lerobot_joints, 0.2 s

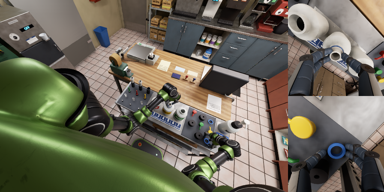R joints 37 0 85 39 -79 95, 430 -405 17, -2 -2 -100, -74 -67 3, 48, tips 0 -34 145, 12 31 147, -12 31 147. L joints -22 11 98 20 -78 148, 525 6 171, -4 4 -100, 57 -82 -5, 22, tips 0 20 145, 12 -17 146, -12 -20 146. Torso joints 832. Base. Camera 92 32 933, 44 24 -86, 48 -88 0
{"right_j1.pos": 37.2, "right_j2.pos": 0.2, "right_j3.pos": 84.7, "right_j4.pos": 38.5, "right_j5.pos": -79.1, "right_j6.pos": 95.4, "right_grip.pos": 38, "right_thumb_x.pos": 0.0, "right_thumb_y.pos": -34.1, "right_thumb_z.pos": 145.2, "right_index_x.pos": 11.5, "right_index_y.pos": 31.0, "right_index_z.pos": 146.6, "right_middle_x.pos": -11.5, "right_middle_y.pos": 31.1, "right_middle_z.pos": 146.7, "left_j1.pos": -21.7, "left_j2.pos": 10.7, "left_j3.pos": 98.0, "left_j4.pos": 20.3, "left_j5.pos": -77.6, "left_j6.pos": 148.0, "left_grip.pos": 17, "left_thumb_x.pos": 0.0, "left_thumb_y.pos": 20.3, "left_thumb_z.pos": 144.5, "left_index_x.pos": 11.5, "left_index_y.pos": -17.1, "left_index_z.pos": 145.9, "left_middle_x.pos": -11.5, "left_middle_y.pos": -19.7, "left_middle_z.pos": 146.3, "t1.pos": 831.8, "forward.pos": 0.0, "left.pos": 0.0, "turn_left.pos": 0.0}

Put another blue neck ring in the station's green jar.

{"right_j1.pos": 37.1, "right_j2.pos": 0.3, "right_j3.pos": 84.4, "right_j4.pos": 38.2, "right_j5.pos": -79.0, "right_j6.pos": 95.3, "right_grip.pos": 32, "right_thumb_x.pos": 0.0, "right_thumb_y.pos": -29.7, "right_thumb_z.pos": 145.7, "right_index_x.pos": 11.5, "right_index_y.pos": 26.1, "right_index_z.pos": 146.6, "right_middle_x.pos": -11.5, "right_middle_y.pos": 26.2, "right_middle_z.pos": 146.7, "left_j1.pos": -21.8, "left_j2.pos": 10.8, "left_j3.pos": 98.6, "left_j4.pos": 20.3, "left_j5.pos": -78.2, "left_j6.pos": 148.2, "left_grip.pos": 20, "left_thumb_x.pos": 0.0, "left_thumb_y.pos": 22.7, "left_thumb_z.pos": 144.5, "left_index_x.pos": 11.5, "left_index_y.pos": -20.6, "left_index_z.pos": 145.8, "left_middle_x.pos": -11.5, "left_middle_y.pos": -23.3, "left_middle_z.pos": 146.3, "t1.pos": 831.5, "forward.pos": -0.2, "left.pos": 0.1, "turn_left.pos": 0.0}
